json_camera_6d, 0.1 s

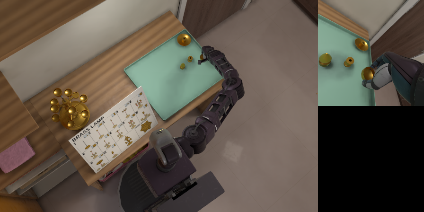R 251 -278 1799, -6 31 95, -14 -94 29, 21, tips 13 15 105, 12 61 105, 5 37 55, -8 34 50, -18 33 45. Base. Camera 1688, 6 -31 -95
{"arm": {"position": [0.251, -0.278, 1.799], "rotation": [-0.988, 0.117, -0.104, -0.143, -0.945, 0.295], "gripper": 0.021, "thumb": [0.013, 0.015, 0.105], "index": [0.012, 0.061, 0.105], "middle": [0.005, 0.037, 0.055], "ring": [-0.008, 0.034, 0.050], "little": [-0.018, 0.033, 0.045]}, "base": [0.000, 0.000, 0.000]}

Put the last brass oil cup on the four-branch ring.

{"arm": {"position": [0.203, -0.263, 1.773], "rotation": [-0.967, 0.212, -0.139, -0.244, -0.926, 0.289], "gripper": 0.006, "thumb": [0.014, 0.032, 0.101], "index": [0.015, 0.044, 0.101], "middle": [0.005, 0.037, 0.054], "ring": [-0.008, 0.035, 0.048], "little": [-0.017, 0.033, 0.045]}, "base": [0.000, 0.000, 0.000]}
